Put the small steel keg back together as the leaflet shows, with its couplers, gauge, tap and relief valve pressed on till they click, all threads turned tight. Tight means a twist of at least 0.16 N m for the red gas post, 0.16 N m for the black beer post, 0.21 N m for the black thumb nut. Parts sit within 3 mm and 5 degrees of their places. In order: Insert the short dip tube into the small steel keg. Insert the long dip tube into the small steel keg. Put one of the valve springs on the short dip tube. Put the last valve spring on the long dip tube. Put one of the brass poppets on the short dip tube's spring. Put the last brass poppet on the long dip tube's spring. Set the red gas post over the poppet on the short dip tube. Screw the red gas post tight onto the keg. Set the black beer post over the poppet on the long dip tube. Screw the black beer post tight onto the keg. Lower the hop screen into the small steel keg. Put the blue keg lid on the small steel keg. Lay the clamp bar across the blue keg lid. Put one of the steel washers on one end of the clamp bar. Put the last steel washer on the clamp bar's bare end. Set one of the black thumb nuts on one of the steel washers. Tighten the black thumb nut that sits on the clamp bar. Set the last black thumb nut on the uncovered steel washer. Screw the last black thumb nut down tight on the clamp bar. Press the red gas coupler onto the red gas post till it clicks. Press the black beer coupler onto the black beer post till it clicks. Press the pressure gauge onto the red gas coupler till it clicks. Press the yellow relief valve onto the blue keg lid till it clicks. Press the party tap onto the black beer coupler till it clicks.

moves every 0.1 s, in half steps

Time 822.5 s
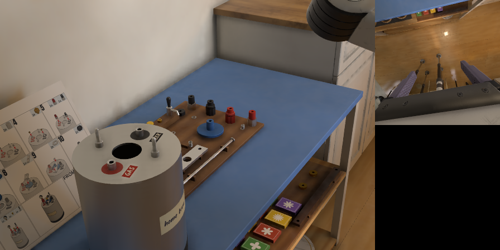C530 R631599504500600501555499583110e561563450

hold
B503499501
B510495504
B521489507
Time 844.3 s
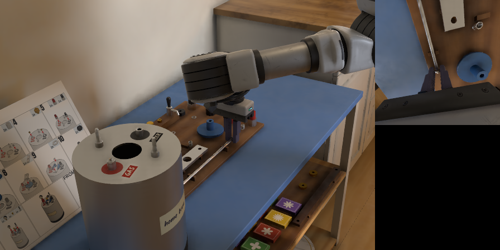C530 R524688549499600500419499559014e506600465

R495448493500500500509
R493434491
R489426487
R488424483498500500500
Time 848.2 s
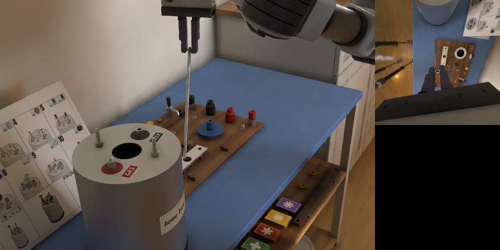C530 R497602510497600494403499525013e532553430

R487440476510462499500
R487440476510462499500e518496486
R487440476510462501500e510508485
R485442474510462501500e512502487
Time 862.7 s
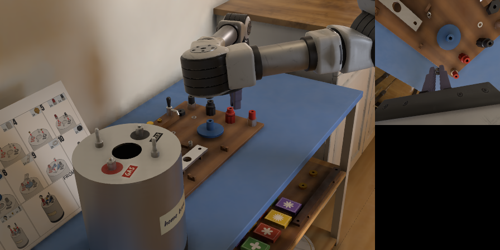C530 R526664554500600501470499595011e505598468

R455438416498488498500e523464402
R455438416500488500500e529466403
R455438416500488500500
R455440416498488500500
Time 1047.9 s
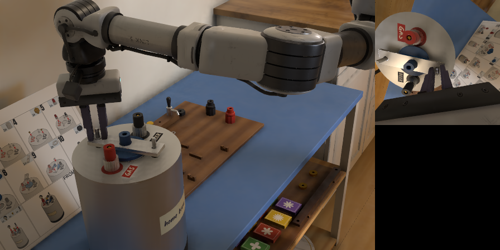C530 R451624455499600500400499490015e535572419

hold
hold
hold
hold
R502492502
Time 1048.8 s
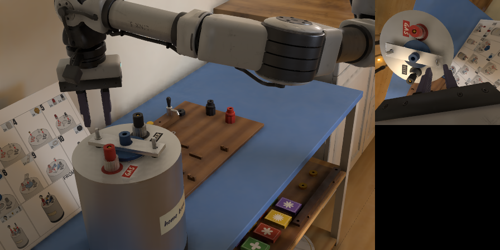C530 R452616459499600500401499490028e534568421

R525480598
R526496606500498498500
R527502612500498498500
R528508610500496500500
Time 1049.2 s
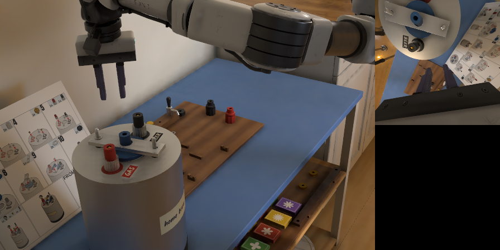C530 R458614481500600500401500488028e530565426

R528518608500496500500
R526530606
R524542603500498498500
R525552596500496500500
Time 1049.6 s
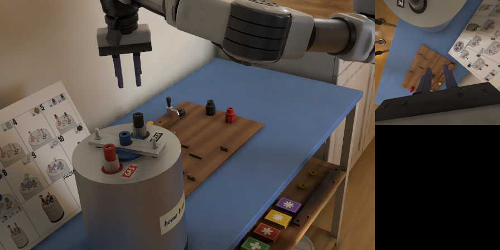C530 R463620503500600500401500486028e523566434

R524562591502496500500
R522568585502496500500
R521574583500496500500
R521576581500496500500
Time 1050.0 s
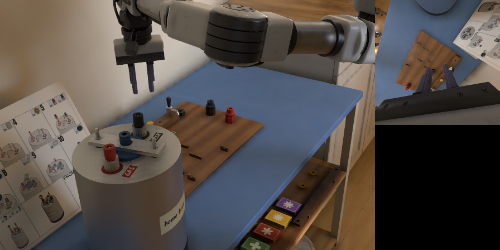C530 R469634521500600500401500483028e516571444

R521576581
R521578581502496500500
R521578581
R521576581500496500500
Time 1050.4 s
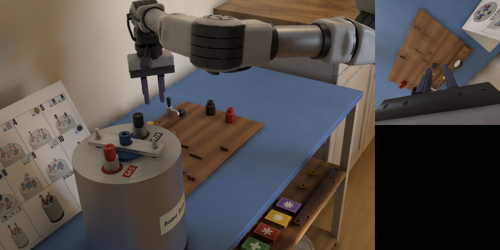C530 R473650538500600500402501481028e509579455

R521576581500496500500
R519576581500496500500
R521578579502496500500
R519576577502496500500
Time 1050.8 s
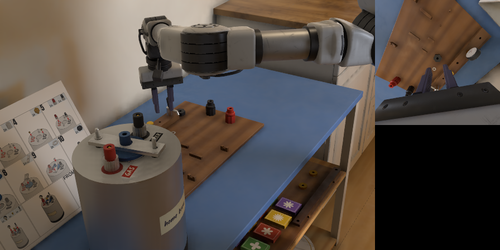C530 R478666554501600500403501478028e505588470

R518574571
R514568556500498500500
R508562535
R504550517
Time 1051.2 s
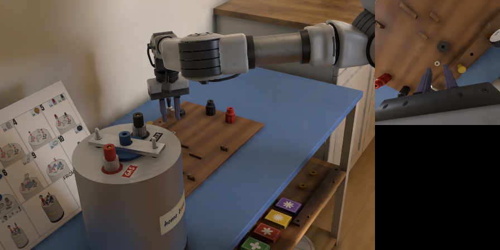C530 R481680566502600500403501476028e504597482

R501534506
R502518502
R502508502
hold
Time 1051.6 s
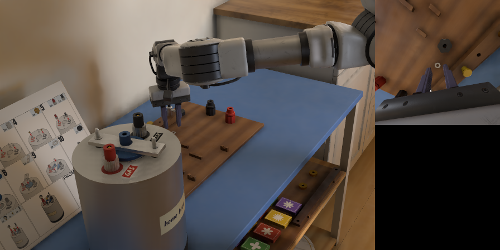C530 R481685567501600500403501476028e504599484

hold
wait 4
R500512498500498502500
R500526498
R500530500
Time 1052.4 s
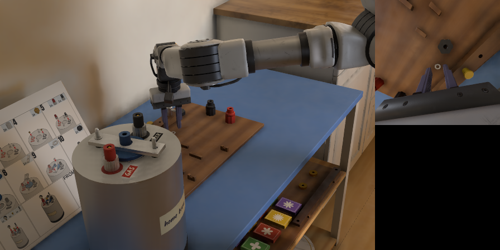C530 R481688567500600500403500475028e504600484

R500524500
R500514498
R500510498
hold
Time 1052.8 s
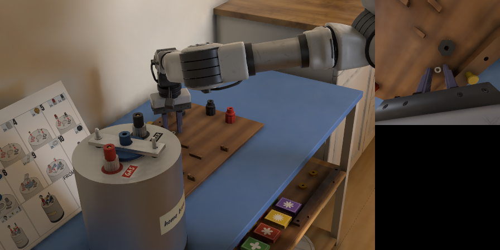C530 R481691567500600500403500475028e505602484

hold
R500502500500500500497
hold
hold
R500504500
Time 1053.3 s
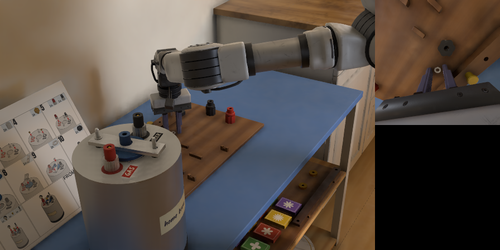C530 R481691567500600500403500475025e505602484

R500504502500500500497
hold
R500504500500500500497
hold
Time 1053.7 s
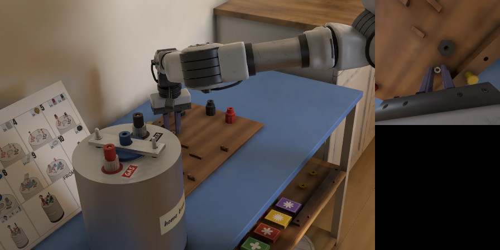C530 R481691567500600500403500475020e505602484

R500504500500500500497
hold
R500504500500500500497
hold
R500504500500500500497
hold
R500504500500500500497
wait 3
R500484498e498496496
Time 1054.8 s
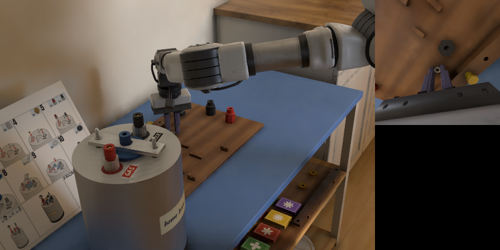C530 R481691567500600500403500475015e505602484

R499460494e497484488
R498430482500500500497e497466470
R500412466
R500410446
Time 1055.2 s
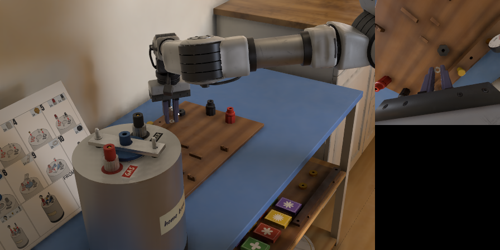C530 R481677562499600501403500475015e504596478

R500414432500502498500
R499418421
R499420419
R499422417498502500500
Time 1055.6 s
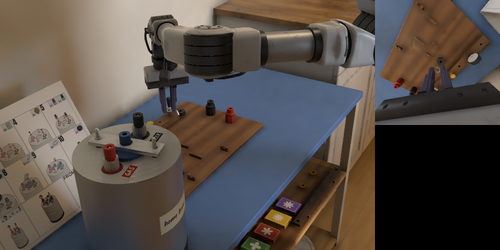C530 R481660546500600501403500476015e507585462

R499422419
R499420419
R499420419
R499420419498502498500
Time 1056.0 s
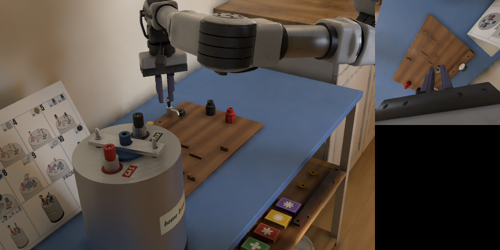C530 R480643529499600500403500477015e514575447

R499420419
R499420419
R499422417
R499426417500502500500
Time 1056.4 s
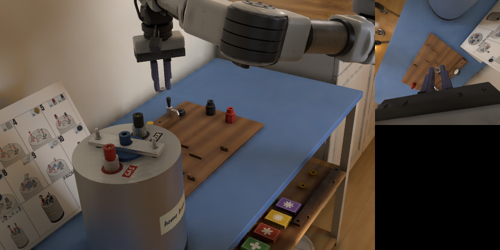C530 R480626512500600500402500478015e523567434

R500430413
R501438407
R499446401498502498500
R500460395
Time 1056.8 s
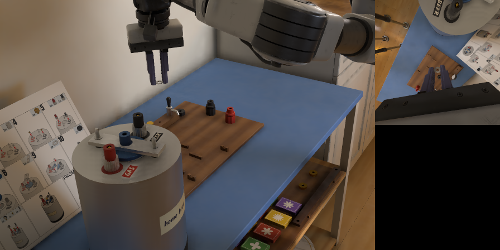C530 R480614493500600500402500480015e535562423

R498470391
R499482389
R499492389
R501498387500502500500
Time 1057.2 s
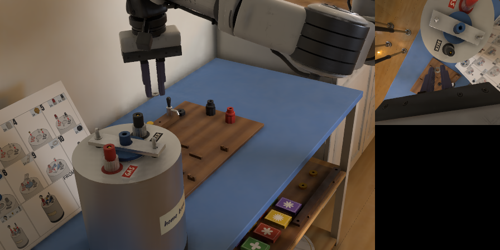C530 R479611469500600500402500480015e547563413

R501500389
R500500397
R500504409
R500516432
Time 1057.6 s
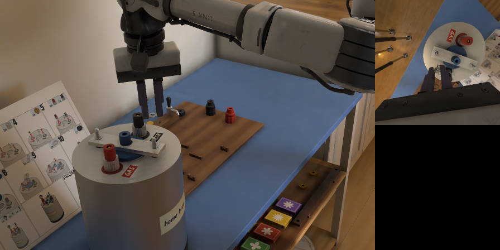C530 R479611449500600500402500481015e557566406

R499526454
R499526476
R499520490
R500512498
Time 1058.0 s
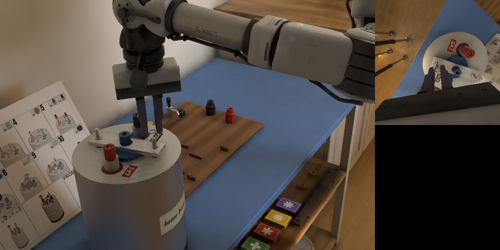C530 R479616444500600500402500481015e559569404

hold
hold
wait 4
R502502500
R502506500500502500500
